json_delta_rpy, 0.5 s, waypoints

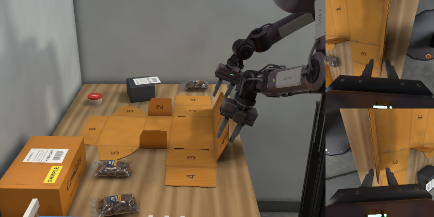R 264 -260 862, 37 -1 -93, 93 -3 37, 35. L 271 79 861, 37 -1 -93, -93 3 -37, 35. Base. Camera 408 1242 1501, 5 -90 -42, -100 -5 -2

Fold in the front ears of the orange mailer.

{"right": {"position": {"x": 23.3, "y": 2.0, "z": -21.6}, "rotation": {"roll": -6.0, "pitch": 3.1, "yaw": 17.7}, "grip": 0.08}, "left": {"position": {"x": 23.5, "y": -3.2, "z": -21.6}, "rotation": {"roll": 6.3, "pitch": 2.8, "yaw": -17.7}, "grip": 0.08}, "base": {"forward": 0.1, "left": 0.0, "turn_left": 0.0}}
